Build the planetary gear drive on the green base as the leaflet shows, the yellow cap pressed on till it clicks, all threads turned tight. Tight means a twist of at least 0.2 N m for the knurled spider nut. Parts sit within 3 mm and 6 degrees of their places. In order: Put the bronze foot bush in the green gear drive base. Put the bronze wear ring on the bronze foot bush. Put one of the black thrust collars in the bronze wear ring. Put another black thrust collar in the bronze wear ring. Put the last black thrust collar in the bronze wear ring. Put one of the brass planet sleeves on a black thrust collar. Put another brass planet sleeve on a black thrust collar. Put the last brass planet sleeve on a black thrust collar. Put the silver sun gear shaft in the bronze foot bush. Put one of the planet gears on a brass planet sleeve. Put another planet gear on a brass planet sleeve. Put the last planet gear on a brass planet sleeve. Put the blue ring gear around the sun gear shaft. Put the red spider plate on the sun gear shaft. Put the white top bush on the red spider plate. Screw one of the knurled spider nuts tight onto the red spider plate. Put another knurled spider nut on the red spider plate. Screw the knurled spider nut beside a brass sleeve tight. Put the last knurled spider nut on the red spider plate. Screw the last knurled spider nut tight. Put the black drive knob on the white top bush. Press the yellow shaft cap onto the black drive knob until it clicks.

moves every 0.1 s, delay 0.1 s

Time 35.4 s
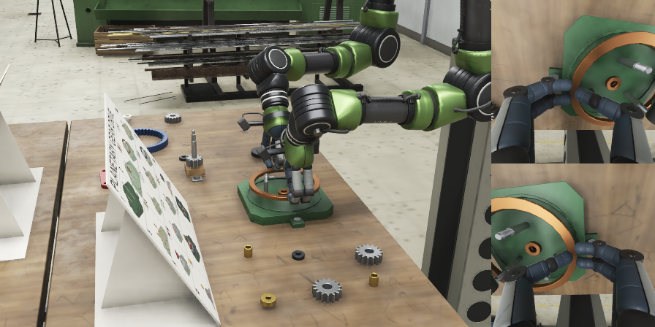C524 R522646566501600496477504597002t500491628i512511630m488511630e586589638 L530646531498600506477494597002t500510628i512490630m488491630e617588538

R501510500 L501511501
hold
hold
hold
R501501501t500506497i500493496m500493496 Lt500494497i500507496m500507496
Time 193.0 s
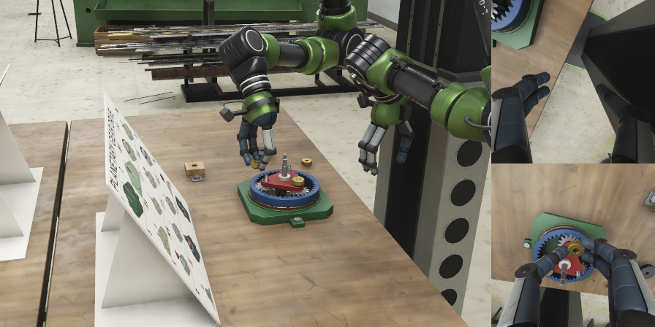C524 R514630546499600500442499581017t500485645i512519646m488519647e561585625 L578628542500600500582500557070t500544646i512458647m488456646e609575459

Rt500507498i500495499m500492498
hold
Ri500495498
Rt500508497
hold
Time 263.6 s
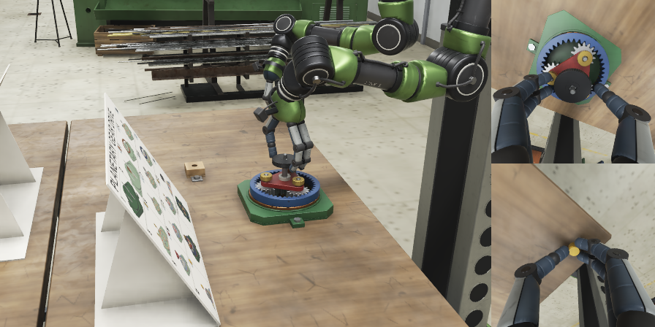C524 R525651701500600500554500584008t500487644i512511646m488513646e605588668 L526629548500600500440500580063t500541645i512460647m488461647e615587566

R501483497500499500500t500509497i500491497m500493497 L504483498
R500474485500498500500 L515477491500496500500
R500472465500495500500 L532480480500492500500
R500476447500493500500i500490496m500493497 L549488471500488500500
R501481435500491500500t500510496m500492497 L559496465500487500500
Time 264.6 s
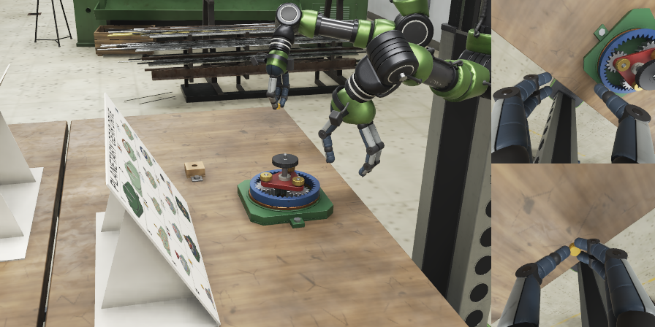C524 R525636661500600501537499593006t500488644i512510646m488512646e618586676 L562624528499600501419499559064t500541645i512460647m488461647e636589576

R499487428499490500500 L543512475499490499500
R499487428499490500500 L529509483499494499500
R499487428498490500500
R498487428498490500500
R499487428498490500500 L501501500500499500500
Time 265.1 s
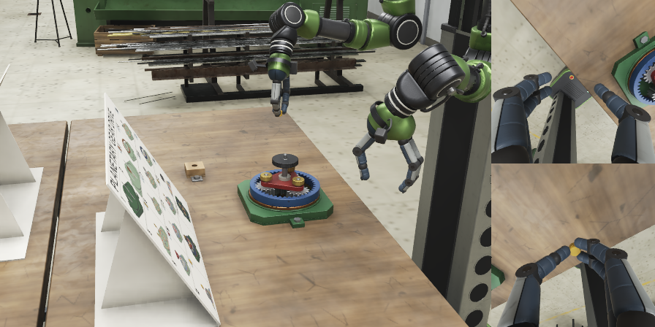C524 R525631631500600501523499597006t500488644i512510646m488512646e607588683 L574627521500600500414500551064t500541645i512460647m488461647e638589581

R499487428499490500500 L501500500
R499487428499490500500
R499487427499490500500
R499487428499491500500
R499487428499491500500
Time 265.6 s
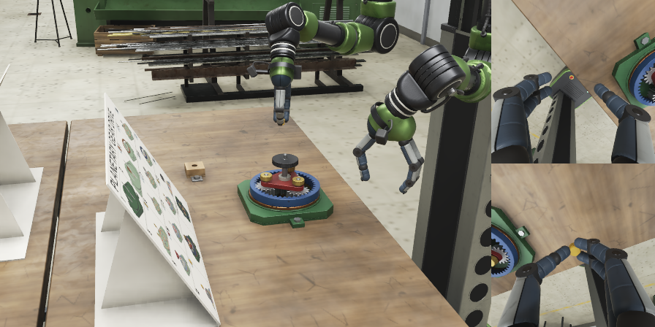C524 R526626599500600501508499600006t500488644i512510646m488512646e590589673 L574628521500600500414500550064t500541645i512460647m488461647e638589581

R498487428499490500500
R499487428499490500500
R499488428499490500500
R499491429499490500500
R499493430499490500500i500487495
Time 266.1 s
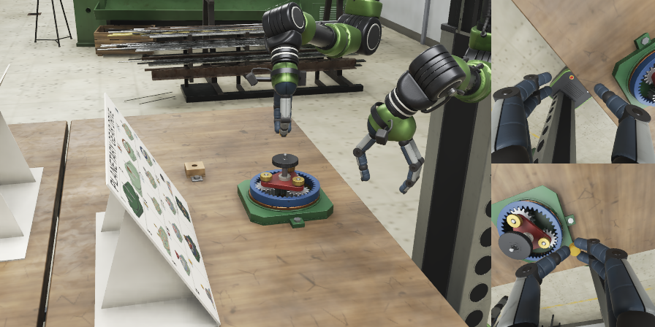C524 R526621568500600501494499600006t500488644i512510646m488512646e575584653 L574628521500600500414500550064t500541645i512460647m488461647e638589581

R499495438499491500500
R500497451499493500500
R500498468
R500499484498498500500
hold
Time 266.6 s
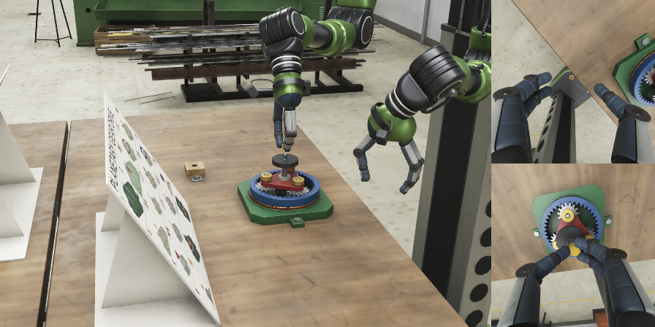C524 R526620548500600501484499599006t500488644i512510647m488512646e569577638 L574628520500600500414500550064t500541645i512460647m488461647e638589581

hold
hold
hold
hold
hold
R501499502 L500499502
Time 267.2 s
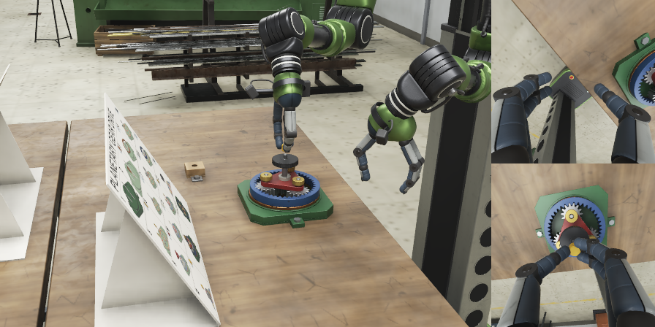C524 R526620548500600500484500599006t500488644i512510647m488512646e569577638 L574628521500600500414500550064t500541645i512460647m488461647e638589581

R500499503t500511496i500487494
hold
hold
hold
hold
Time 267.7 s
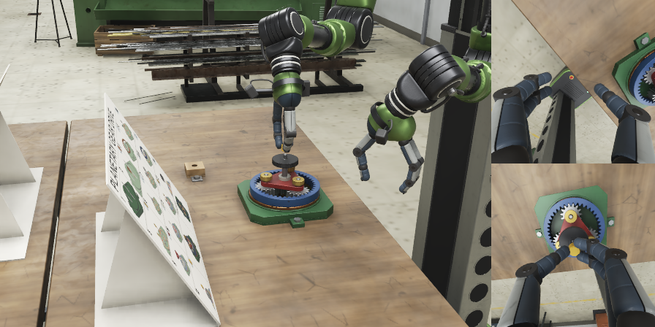C524 R526620548500600500484500599007t500487645i512510646m488512646e569577638 L574628521500600500414500550064t500541645i512460647m488461647e638589581

R501501501
R501503502
R501506502
R500508502
R500509501
R500508501
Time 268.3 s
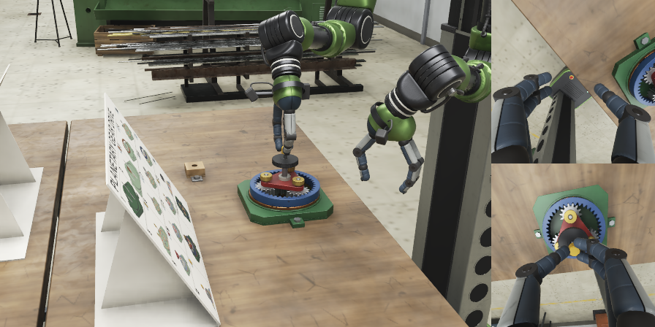C524 R526622548500600500484500599007t500487645i512510646m488512646e569578638 L574628521500600500414500550064t500541645i512460647m488461647e638589581

R501506501
hold
hold
hold
R501501502t500517492i500483492m500487494
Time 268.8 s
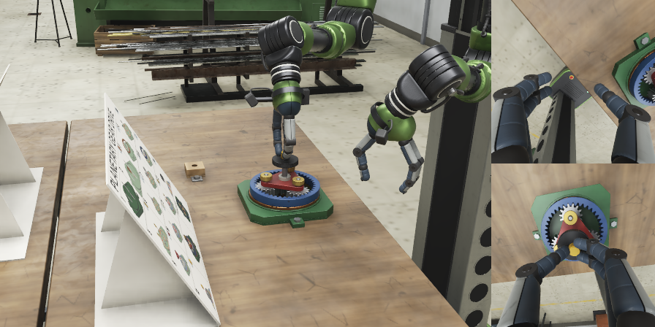C524 R526624548500600500484500599006t500487645i512509646m488511646e569578638 L574628521500600500414500550064t500541645i512460647m488461647e638589581

R501503502t500519491i500482491m500486493
R501505501
R501506501m500486494
hold
R501505502
hold
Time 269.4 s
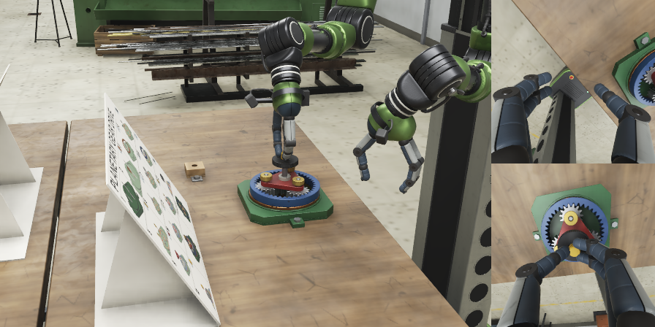C524 R526625548500600499484501599005t500487644i512508645m488511645e569578638 L574628521500600500414500550064t500541645i512460647m488461647e638589581

hold
R501502502501500500500
R501499502
R501496502
R501495502
R501495502
hold
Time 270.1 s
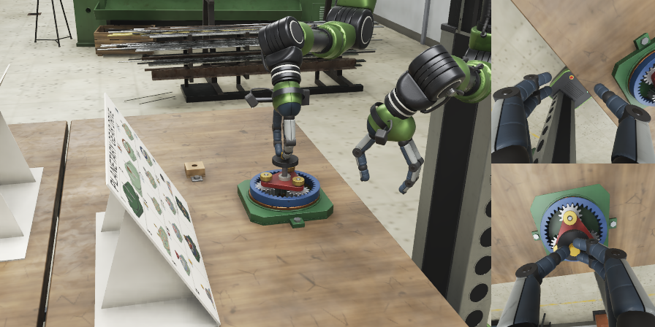C524 R526624548500600500484500599005t500487644i512508645m488511645e569578638 L573628521500600500414500550064t500541645i512460647m488461647e638589581

hold
hold
Rt500510496i500491496m500492497
Rt500499500i500499500m500499500
Rt500499500i500501500m500501500
Rt500498500i500502500m500503500
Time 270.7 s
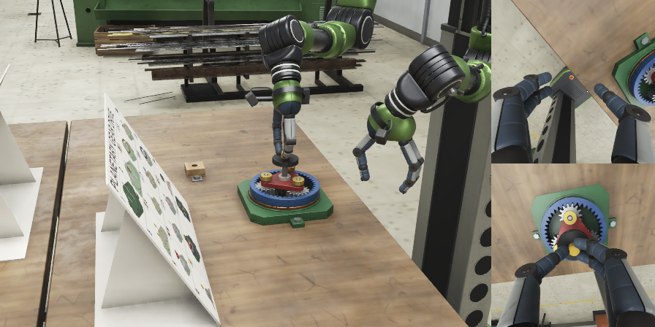C524 R526624548500600500484500599009t500485645i512510646m488512646e569578638 L574628521500600500414500550064t500541645i512460647m488461647e638589581

Rt500498499i500503499m500504499
Rt500494500i500509500m500507500
Ri500509500
Ri500507501
hold
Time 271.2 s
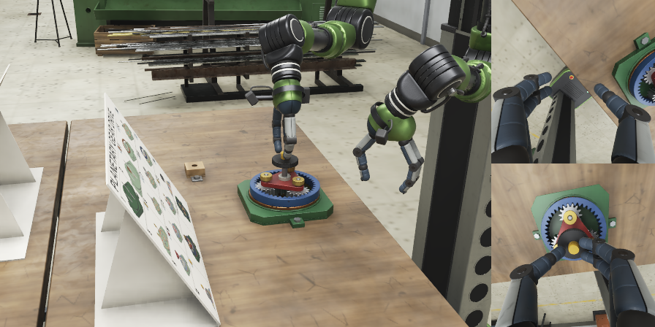C524 R526624548500600500484500599023t500479645i512519646m488520646e569578638 L574628521500600500414500550064t500541645i512460647m488461647e638589581

hold
R500493502i500501500
R500483505m500501501
R499478517500501500500
R498482537500504500500
R497491556500506500500t500499501
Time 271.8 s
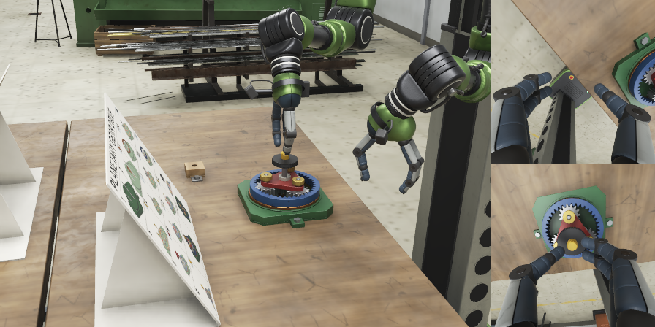C524 R525619551500600500485500599025t500479645i512521646m488521647e570579641 L574628521500600500414500550064t500541645i512460647m488461647e638589581

R497499567500507500500
R497503571500507500500
R496505572500507500500
R496506571501507500500
R496506571501507500500
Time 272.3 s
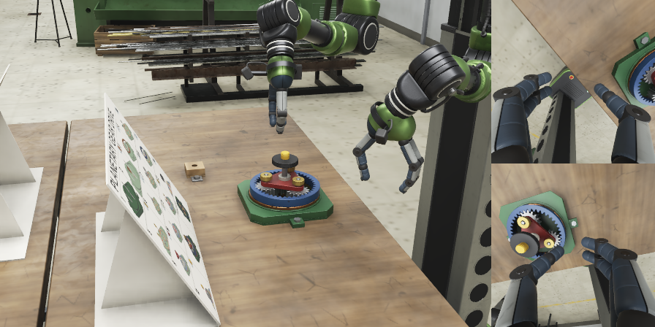C524 R523619579500600499495501600026t500478646i512521646m488521647e579587661 L574627521500600500414500550064t500541645i512460647m488461647e638589581

R496507571501507500500
R496507571501507500500
R496506571501507500500
R496506571501507500500
R496506571500507500500
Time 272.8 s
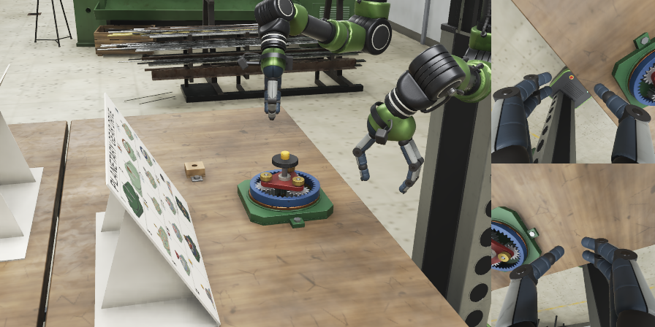C524 R519621610500600500506500600026t500478646i512521646m488521647e591589675 L574627521500600500414500550064t500541645i512460647m488461647e638589581

R496507571500507500500
R496507571501507500500
R496507571501507500500
R496506571501507500500
R496506571501507500500
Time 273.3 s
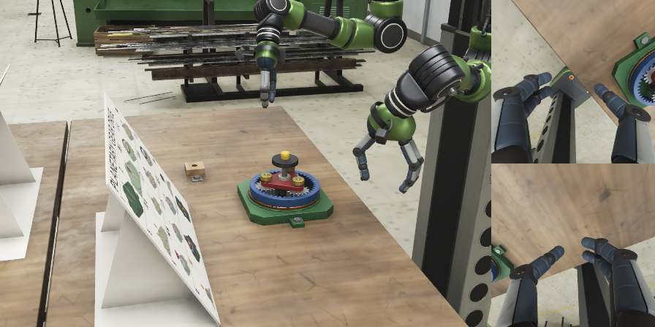C524 R517624640500600499516501599026t500478646i512521646m488521647e602589678 L574627521500600500414500550064t500541645i512460647m488461647e638589581

R496506571501507500500
R496506570501507500500
R496506562501506500500
R497505550501505500500
R498503533
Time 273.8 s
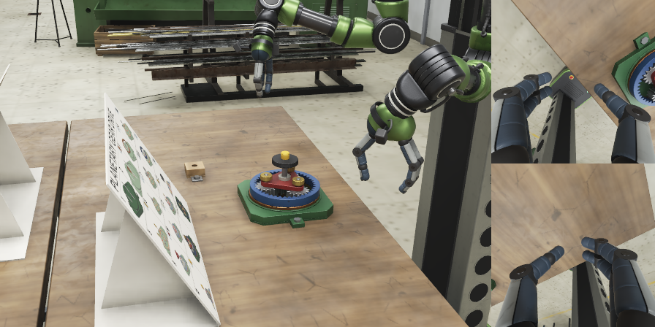C524 R514627669500600499526501597026t500478646i512521646m488521647e602589675 L573627521500600500414500550064t500541645i512460647m488461647e638589581

R499501518502502500500
hold
hold
hold
R501500500500500500500
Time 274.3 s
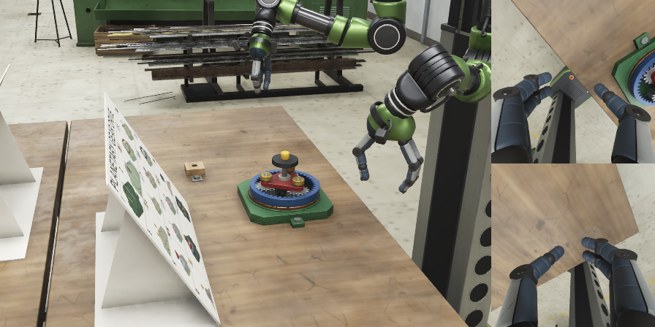C524 R513628675500600500529500596026t500478646i512521646m488521647e601589675 L573627521500600500414500550064t500541645i512460647m488461647e638589581

hold
hold
hold
hold
hold
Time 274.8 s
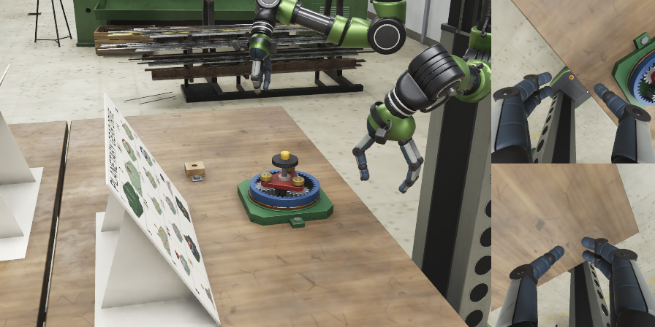C524 R513628675500600500529500596026t500478646i512521646m488521647e601589675 L573627521500600500414500550064t500541645i512460647m488461647e638589581

hold
hold
hold
hold
hold
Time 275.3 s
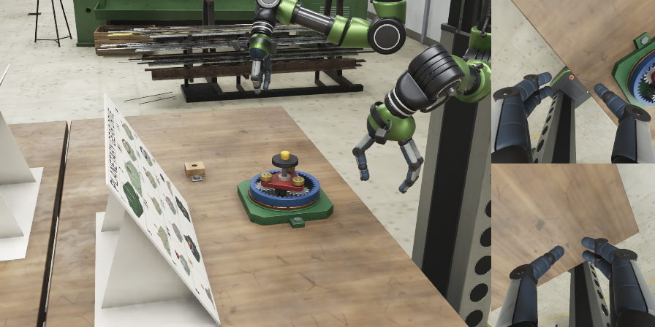C524 R513628675500600500529500596026t500478646i512521646m488521647e601589675 L573627521500600500414500550064t500541645i512460647m488461647e638589581

done
